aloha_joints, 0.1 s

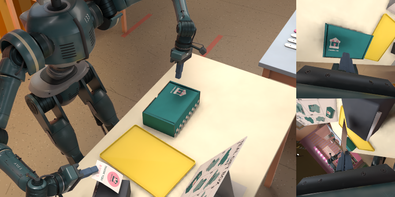R joints 28 52 -18 72 -57 86 -151, 493 -316 167, 17 92 -35, -44 -25 -86, 0. L joints 116 60 -124 109 109 -64 49, 437 248 189, 4 -25 -97, 13 -96 26, 0. Torso joints 381. Base. Camera 1135 -759 1179, -48 56 -68, 77 63 -3
[2.026, 1.051, -2.160, 1.907, 1.895, -1.122, 0.852, 0.00, 0.497, 0.908, -0.307, 1.250, -1.002, 1.494, -2.642, 0.00, 0.381, 0.000, 0.000, 0.000]

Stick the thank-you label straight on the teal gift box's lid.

[2.026, 1.051, -2.160, 1.908, 1.895, -1.122, 0.852, 0.00, 0.381, 0.910, -0.294, 1.496, -1.027, 1.289, -2.509, 0.00, 0.381, 0.000, 0.000, 0.000]
